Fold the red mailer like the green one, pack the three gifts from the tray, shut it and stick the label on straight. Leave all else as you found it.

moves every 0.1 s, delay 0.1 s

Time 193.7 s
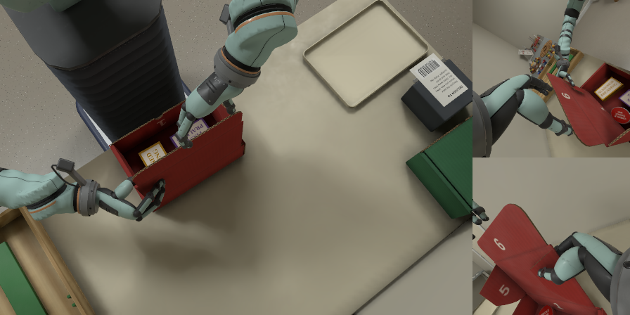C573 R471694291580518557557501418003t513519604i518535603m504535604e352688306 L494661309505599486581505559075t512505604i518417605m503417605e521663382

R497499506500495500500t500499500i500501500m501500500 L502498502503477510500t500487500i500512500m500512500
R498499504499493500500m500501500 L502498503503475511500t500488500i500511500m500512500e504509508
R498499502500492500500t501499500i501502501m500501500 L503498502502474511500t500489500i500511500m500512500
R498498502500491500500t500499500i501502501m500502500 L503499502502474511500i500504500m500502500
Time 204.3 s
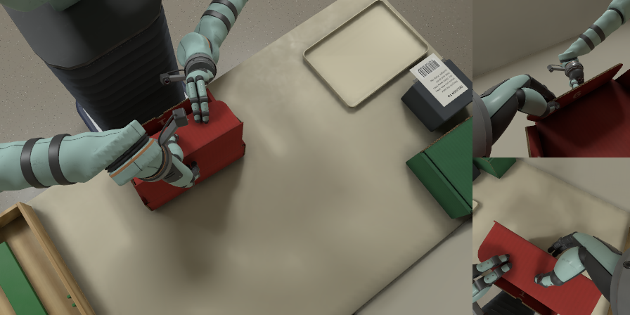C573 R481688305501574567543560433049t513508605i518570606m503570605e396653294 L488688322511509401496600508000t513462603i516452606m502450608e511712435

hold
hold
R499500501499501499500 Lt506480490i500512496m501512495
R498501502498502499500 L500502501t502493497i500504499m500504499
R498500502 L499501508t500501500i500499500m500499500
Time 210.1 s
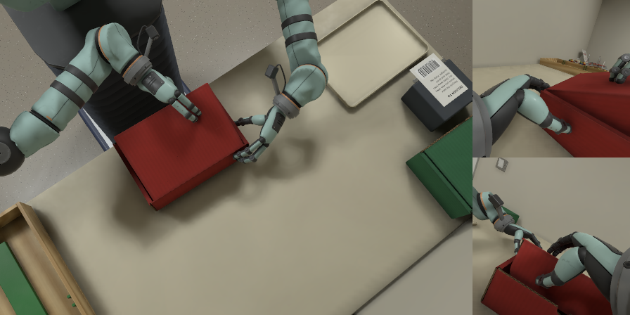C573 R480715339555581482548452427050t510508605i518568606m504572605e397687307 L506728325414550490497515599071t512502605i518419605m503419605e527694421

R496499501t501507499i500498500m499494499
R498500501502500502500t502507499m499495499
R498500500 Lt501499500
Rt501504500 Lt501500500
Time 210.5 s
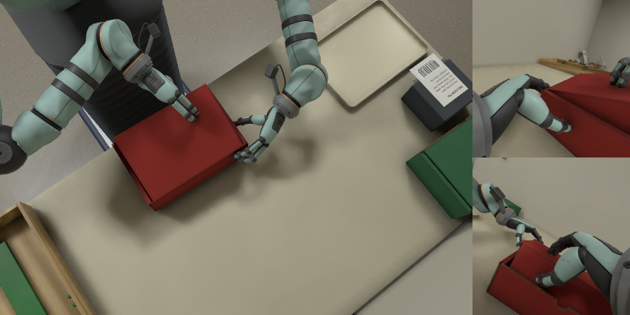C573 R479715340547587486551460423049t512510604i518568605m504574606e397689308 L506728325414550490497515599070t514501605i518419605m503419605e527695421

R498500500501501502500t500501500i500500501 L501496501t501504500i500496500m500496500
R498501501505502506500t500500501i500501500m500496500 L510490504500499500500t500505500m500495500
R498502502508502510500t500499500 L518483508t499505500i500496500
R498502502509502512500i500501500m500497500 L520477514
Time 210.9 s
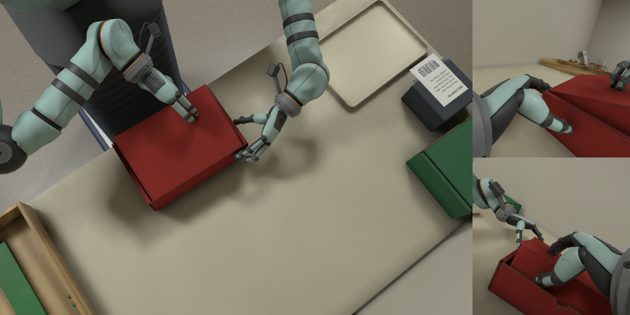C573 R479716340544589489551465422048t512510604i518568606m504573605e397690309 L508727326414550489496515599076t514505605i518416605m503416605e528694422

R499502502509502513500i500502500e508501504 L519471521
R499502502509502513500t500499500m499496500 L517465528t499500500
R500502501509501513500 L515460533
R500502500509501512500m499495500 L514458536
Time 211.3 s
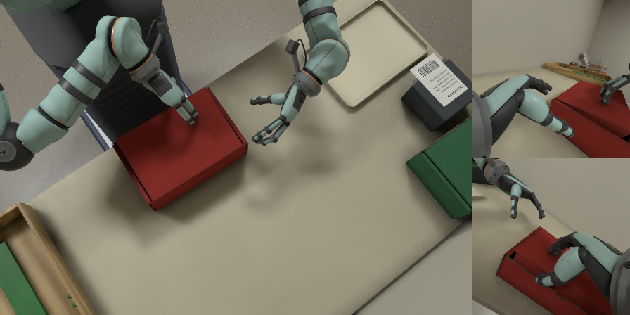C573 R478717341526597501554486417050t512509604i518570605m504573605e400691311 L517715334414550489496515599080t513507604i518414605m503415605e534687431

R499503500509500511500 L512463531500501500500
R499504500508500510500 L506479517
R500505499507500508500e505494499 L501493505500501501500
hold
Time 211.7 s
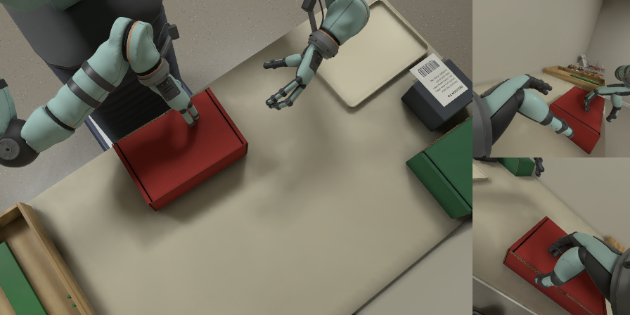C573 R478719341509599514554507416049t512508604i518570605m503569605e402690311 L523701346415551489496515599080t513507604i518414605m503415605e539679443

hold
Rm500501501
Rm500502501
Rm500503501
hold
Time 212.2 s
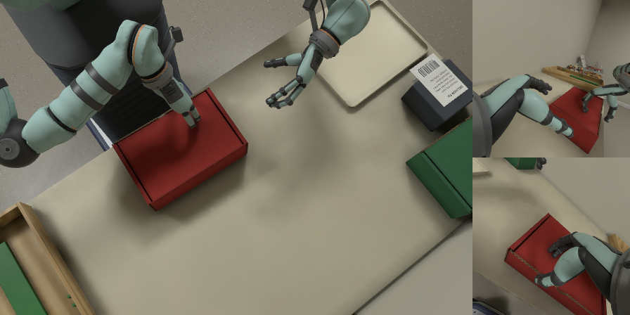C573 R478720341505598517554511416048t512508604i518570605m503568604e403689311 L523701346414550490497515599080t513507604i518414605m503415605e539679443

Rm500503501
Rm500504502
L498499498
Rm500505502
hold
Rm500506502
hold
Ri500499500m500504502 Li500501500m500501500
R499495500t501501500m500501501 L511498508498496495500t500494500i500506500m500506500
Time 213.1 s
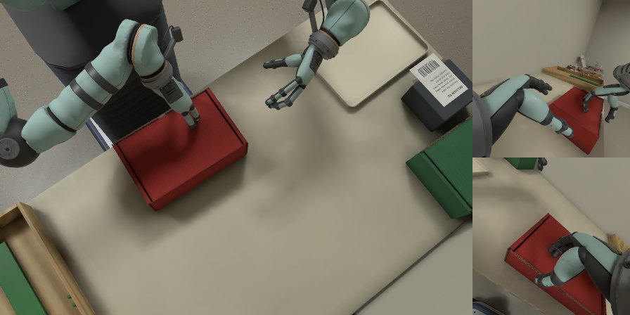C573 R478720341505598517554511416048t512508604i518570605m503568605e403689311 L523701346414550490497515599080t513507604i518414605m503415605e539679442

R499484500t501508500i500495500m500498500 L529497521496489488500t500489500i500512500m500512500
R497478497499497500500t501518498i499489499m500493498 L539497530495485484500t500489500i500511500m500512500
R493479492498491500500t502527494i499483497m500489497 L541497533494484483500t500490500i500511500m500512500e494490540
R488484484496485499500t500498500i500500501m500499500 L540497532494485483500t500490500i500511500m500512500e492492536
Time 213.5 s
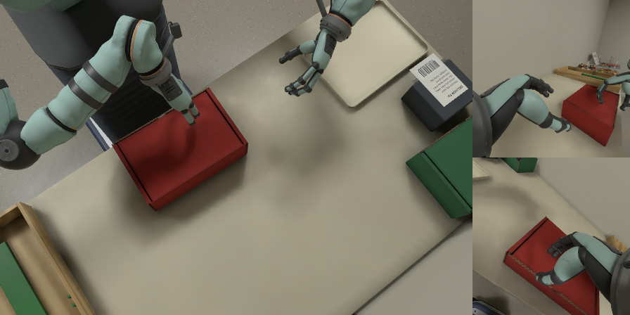C573 R478715340505599517555511417038t513515604i518565605m503567605e404686309 L535701353425561475486521597060t513497605i518425605m503425605e539675454

R484490476495479499500i500506501m500502501 L540497531495485483500t500489500i500511500m500512500e490492533
R483493472494475499500 L540498530495484483500t500490500i500510500m500507500
R483494471493474499500 L540499530495484483500t500491500i500506500m500505500
R483494472493474499500 L541499530494484483500t500497500i500504500m500503500
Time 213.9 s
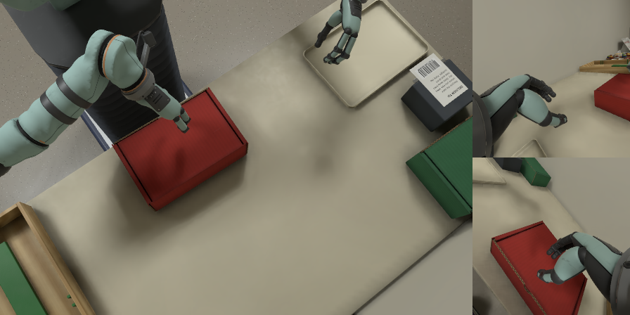C573 R472710331502599511577505437036t513516604i517565605m503565605e391684303 L554701366451574454471536589036t513486605i518437606m503438605e534671470

R484493472494474499500 L541499531494484483500m500501500
R483493473494474499500 L541500531494484483500t500495499i500504499m500502500
R483494472493474499500 L541500530494484483500t500498500i500500499m500501500
R482494472493474499500 L540500529495484483500i500499500e485524506
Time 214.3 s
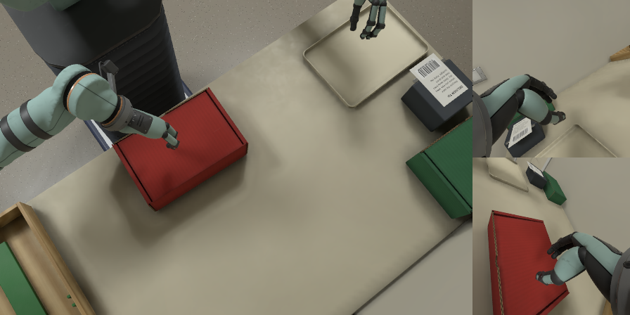C573 R465707318501600501596500472039t513513604i517566605m503565605e374680299 L574701379484578439462552576028t513482605i518442605m503440605e528673479

R482494472494474499500 L540501528495483483500
R483494472494474499500e477491499 L537508521494483483500
R483494472493474499500e482492500 L532517510494484483500
R482494472493474499500e485492500 L525528497494485484500
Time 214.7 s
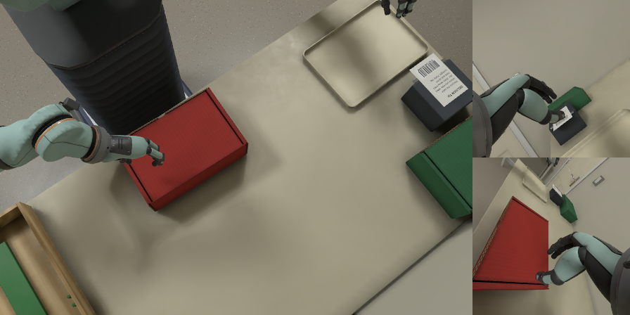C573 R457705306504600493599497511040t513513604i517566605m503565605e361675298 L593702390519572433460568561027t513480605i518441605m503441605e522685480

R482493472493474499500 L518538484495485485500
R487495479495481499500 L509532481497489489500
L501515488499495495500
R498498500499498500500
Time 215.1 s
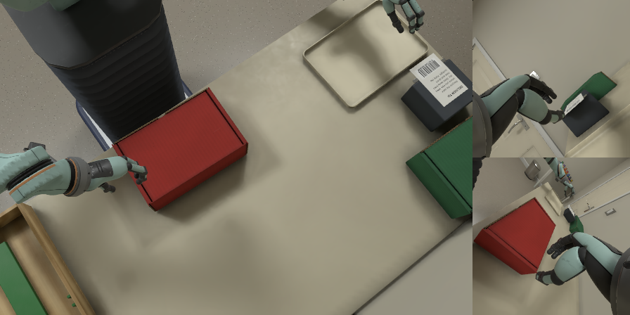C573 R451703294510599486589498545040t513513604i517566605m503565605e356672298 L603715386546560435465580549027t513480605i518441605m503441605e514705463

hold
hold
R499499500
L500500498499500500500
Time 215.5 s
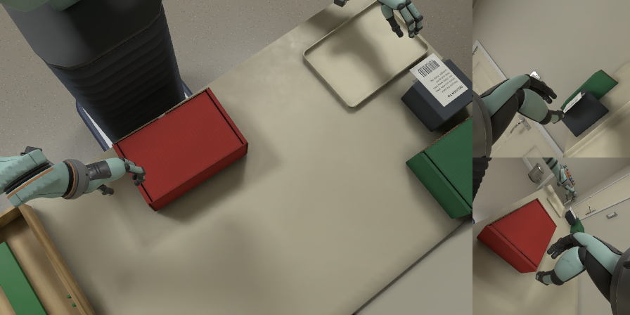C573 R451702294510598485589498546040t513513604i517566605m503565605e356671298 L603716385548559435466581548027t513480605i518441605m503441605e513706462

L505505492498500499500
L510510486497500498500
L511512483496500497500
L510511483497500497500
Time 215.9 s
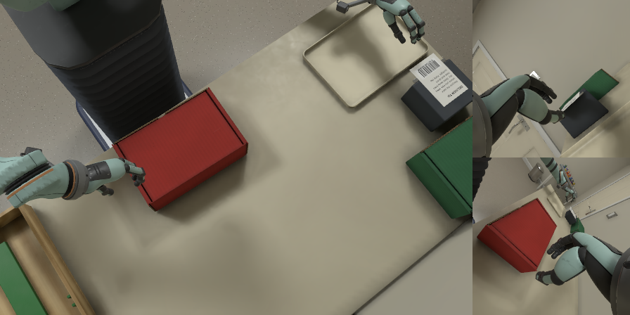C573 R450703294510598485589498546040t513513604i517566605m503565605e356671297 L606719382548556433467583546027t513480605i518441605m503441605e514708455

R499499501 L509507485498500499500
L508503488
L508501489
L507499490
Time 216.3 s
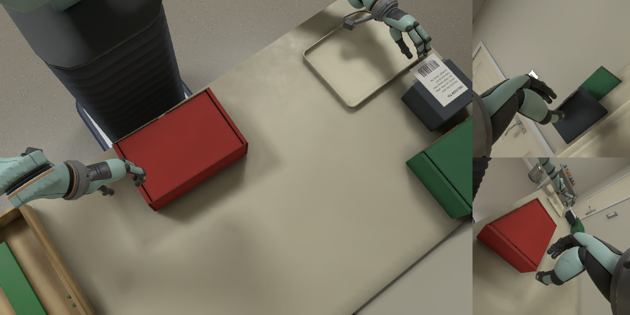C573 R451703294510598485589498546040t513513604i517566605m503565605e356671297 L610723374549553431469585543027t513480605i518441605m503441605e517707443

L507499490
L506499491
L503499495
hold
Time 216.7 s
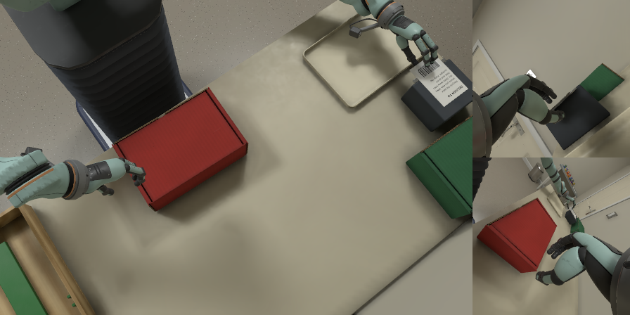C573 R451703294510598485589498546040t513513604i517566605m503565605e356671298 L614724370549553431469585543027t513480605i518441605m503441605e521704436

L499497501500500499500
hold
hold
hold
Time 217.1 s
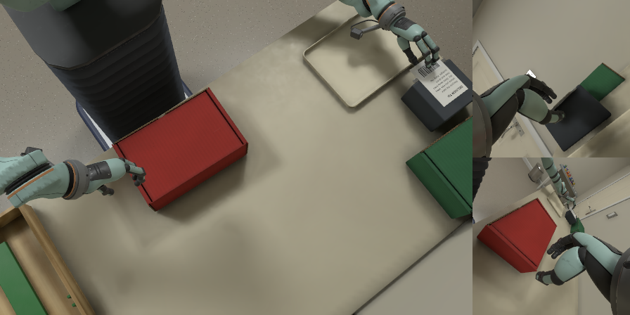C573 R451703294510598485589498546040t513513604i517566605m503565605e356671298 L614724369550553431469585543027t513480605i518441605m503441605e521704436

Lt500498500i500501500
Lt500494500i500505500m500505500
Li500505500
Lt500494500i500505500m500505500
Lt500494500i500506500m500505500
Lt500494500i500505500m500505500
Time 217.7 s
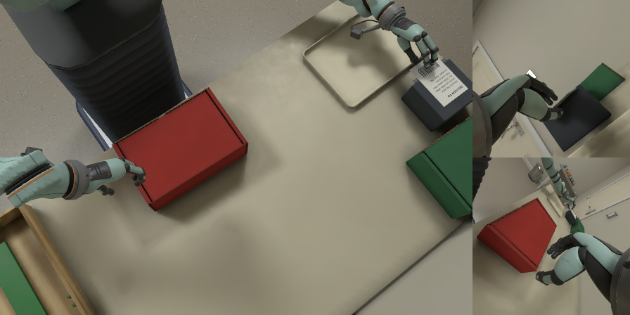C573 R451703294510598485589498546040t513513604i517566605m503565605e356671298 L614724369550553431469585543016t513474605i518446605m503446605e521704436

Lt500494500i500506500m500505500
Lt500494500i500506500m500505500
Lt500494500i500506500m500505500
Li500506500m500505500
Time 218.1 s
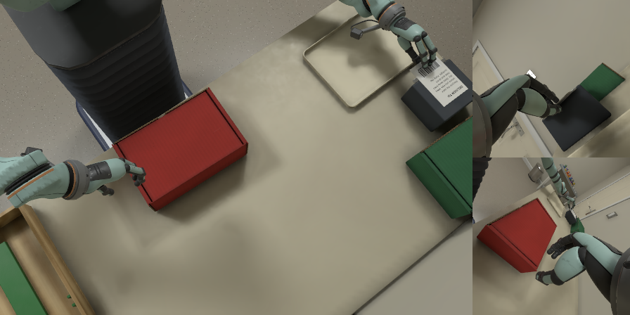C573 R451703294510598485589498546040t513513604i517566605m503565605e356671298 L614724369550553431469585543003t513468605i518452606m503452605e521704436

Lt500497499i500503499m500501500
Lt501490496i499506497m500502498
Lt501484493i499510495m500504497
Lt502481492i499512494m501506496
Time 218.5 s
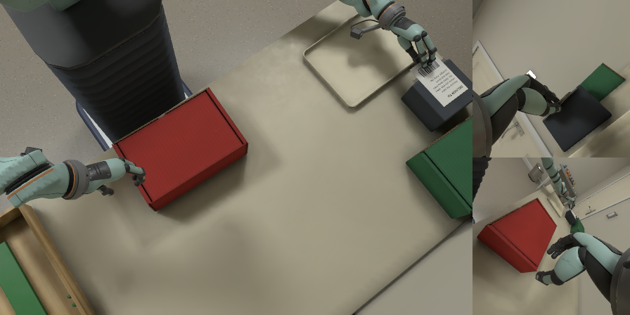C573 R451703294510598485589498546040t513513604i517566605m503565605e356671298 L614723369550552431469585543000t513466605i518454606m503453606e521704436

Lt502484494i499513495m501507497
Lt501486495
hold
hold
L500500500
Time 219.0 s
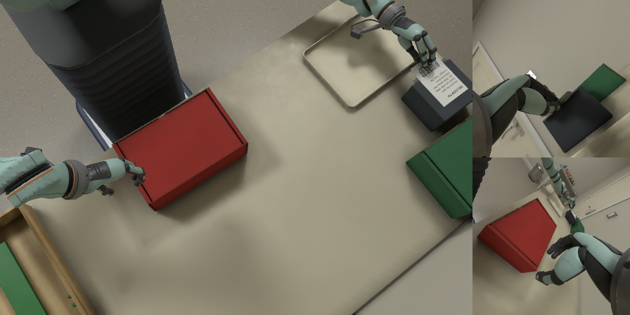C573 R450703294510598485589498546040t513513604i517566605m503565605e356671298 L614723369550552431470585542000t513463604i518454606m504453605e521704436

L501494498
L502487497
L503482496
L503479496
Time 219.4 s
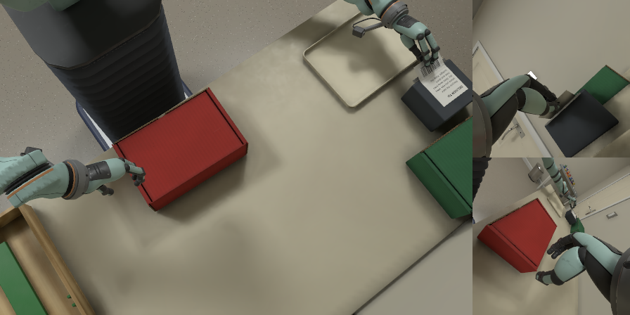C573 R451703294510598485589498546040t513513604i517566605m503565605e356672298 L615720368550553431469585543000t513463604i517455606m504454605e522703436

L502476496
L501473497
L499470500
L498468502
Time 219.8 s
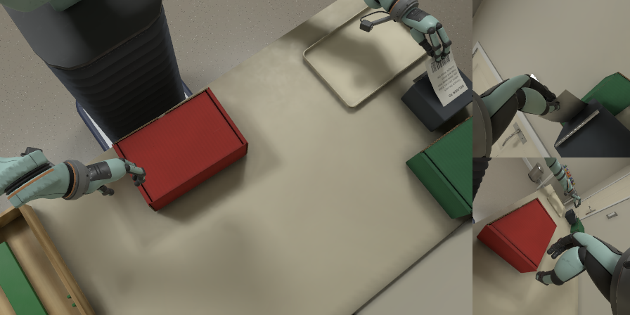C573 R451703294510598485589498546040t513513604i517566605m503565605e356671298 L616710367550553431469585543000t513463604i517455606m504454605e524701439

L496467501e505494514
L490470499
L474479494
L459489491499501499500
